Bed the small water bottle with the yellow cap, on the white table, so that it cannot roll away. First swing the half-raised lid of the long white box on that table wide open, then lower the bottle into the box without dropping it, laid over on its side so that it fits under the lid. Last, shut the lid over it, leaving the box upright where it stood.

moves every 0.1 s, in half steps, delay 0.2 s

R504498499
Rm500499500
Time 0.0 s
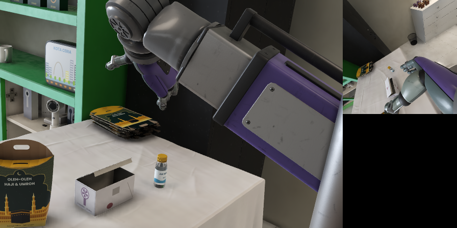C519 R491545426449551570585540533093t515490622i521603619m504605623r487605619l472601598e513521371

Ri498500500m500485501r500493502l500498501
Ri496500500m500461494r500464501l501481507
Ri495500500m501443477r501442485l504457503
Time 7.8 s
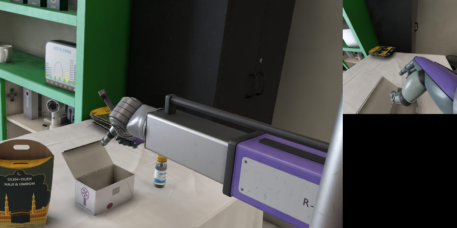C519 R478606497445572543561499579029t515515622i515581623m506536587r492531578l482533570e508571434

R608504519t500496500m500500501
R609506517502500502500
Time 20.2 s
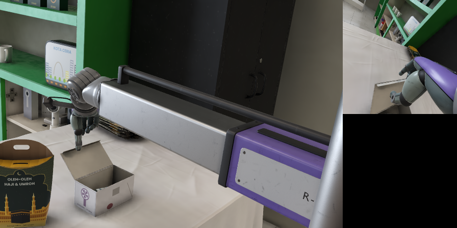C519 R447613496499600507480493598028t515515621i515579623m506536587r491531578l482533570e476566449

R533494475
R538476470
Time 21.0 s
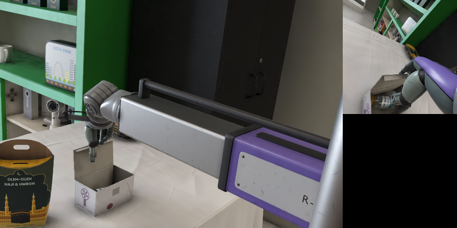C519 R461613485497599516480483597028t515515621i515580623m506536587r491531578l482533570e493568431

R543536464531502508500
R538542468531500506500
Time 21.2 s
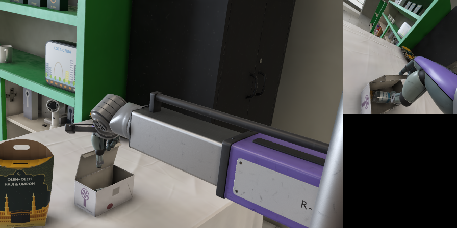C519 R467615481494596527480472594028t515515621i515580623m506536587r491531578l482533570e499575423

R529546476527500504500
R524546481523500505500
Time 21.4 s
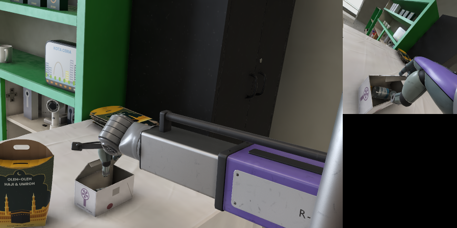C519 R471619477492592539482461590028t515515621i515580623m506536587r491531578l482533570e504583416

R516540486519500503500
R513534490514500502500
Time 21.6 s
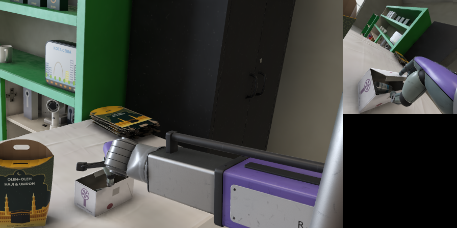C519 R474624475490588547482452586028t515515621i515580623m506536587r491531578l482533570e507590412

R509528495
R506520497
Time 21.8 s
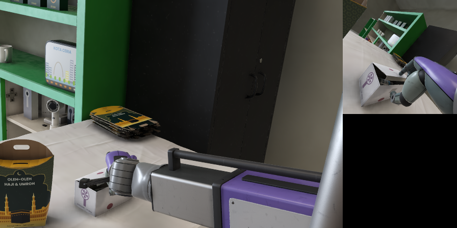C519 R475628474489584553483446582028t515515621i515580623m506536587r491531578l482533570e508596410

R504512499
R502506500
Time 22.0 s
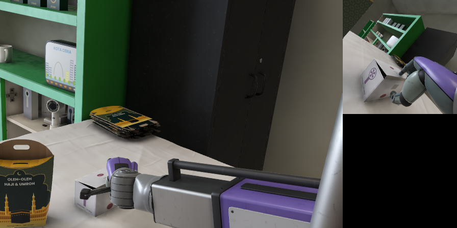C519 R476631474489583555483444581028t515515621i515580623m506536587r491531578l482533570e509599409

R502502500
hold
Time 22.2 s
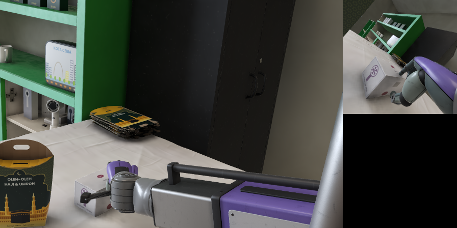C519 R476632474489583555483444581028t515515621i515580623m506536587r491531578l482533570e509599409

hold
R502492500
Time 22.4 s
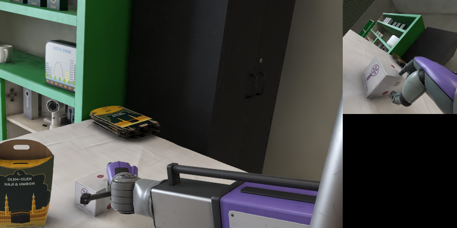C519 R476632474489583555483444581029t515515621i515580623m506536587r491531578l482533570e509599409

R502480500
R504462499
R506448497502500502500t500498500i500502500
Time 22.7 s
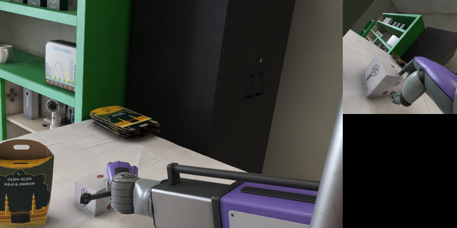C519 R476632474489583554483444581028t515515621i515580623m506536587r491531578l482533570e509598409

R511440492t500495501i500506500
R516434488504500501500t500498500i500502500
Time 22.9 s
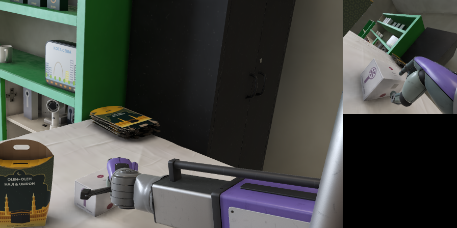C519 R476627473489583555483444581028t515515621i515580623m506536587r491531578l482533570e509594409

R522430483506500501500t501497500i500503500
R524432483506500501500t501499500i500501500
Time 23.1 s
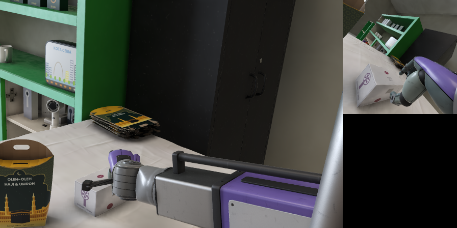C519 R477620473489582555483443581033t515512622i515584623m506536587r491531578l482533570e511588407

R524434483506500501500t500495500i500504499
R522438483506500501500t500498500i500501500
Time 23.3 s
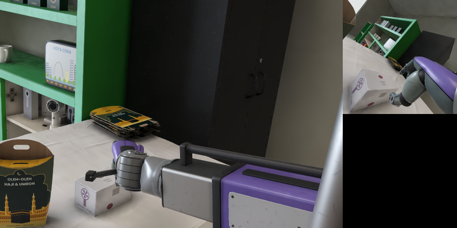C519 R479613471488581557484441579034t515511622i515585623m506536587r491531578l482533570e514583404

R516452488t500496500i500504499
R511470492t500494500i500506499
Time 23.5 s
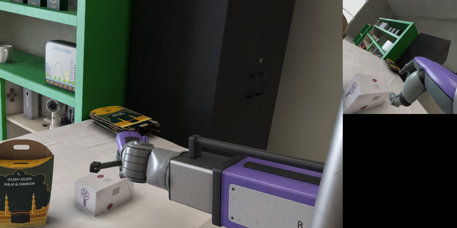C519 R482606469488580559484440578038t515509622i515587623m506536587r491531578l482533570e516578402

R506486497t500491500i500509498
Rt500489500i500510498
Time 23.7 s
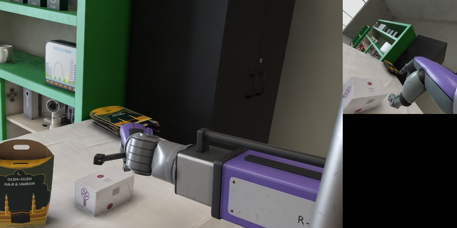C519 R483601468488579560484439578041t515507622i515588622m506536587r491531578l482533570e518575401

R502498500t500489500i500510497
Rt500491500i500507498
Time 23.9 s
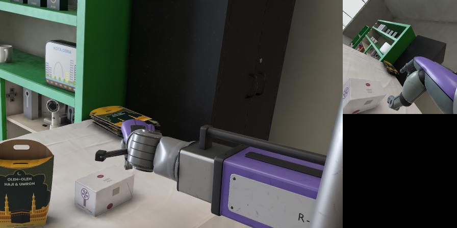C519 R484600467488579560484439578049t515501622i515594621m506536587r491531578l482533570e518575401

hold
hold
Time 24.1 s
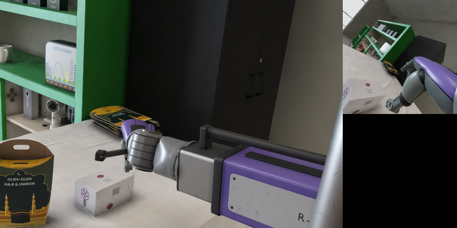C519 R484600467488579560484439578060t515494622i515601619m506536587r491531578l482533570e518575401

Ri500501500
hold
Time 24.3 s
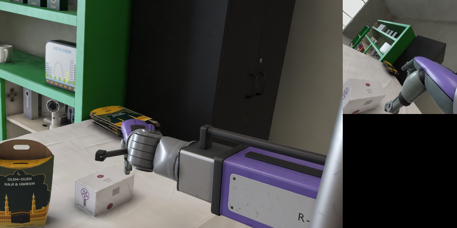C519 R484600467488579560484439578064t515490622i515603619m506536587r491531578l482533570e518575401

hold
hold
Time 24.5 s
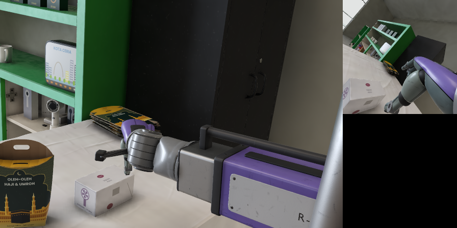C519 R484600467488579560484439578065t515490622i515603619m506536587r491531578l482533570e518575401

hold
hold
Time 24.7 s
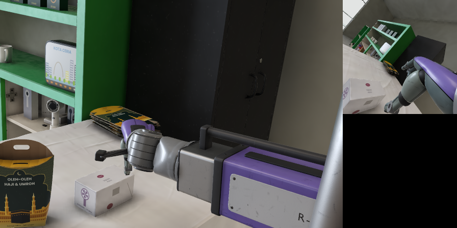C519 R484600467488579560484439578065t515490622i515603619m506536587r491531578l482533570e518575401

hold
hold
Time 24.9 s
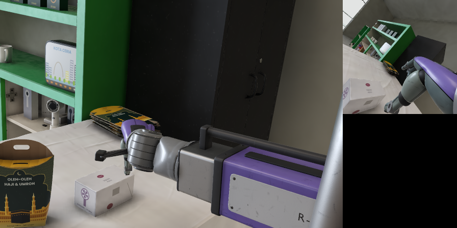C519 R484600467488579560484439578065t515490622i515603619m506536587r491531578l482533570e518575401

done
